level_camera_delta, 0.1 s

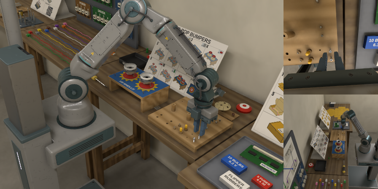R 231 779 987, 0 100 0, 65 0 -76, 19. Base. Camera 821, 1 53 85, 100 -1 0

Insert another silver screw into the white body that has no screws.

R500504500500500500500 B500500500
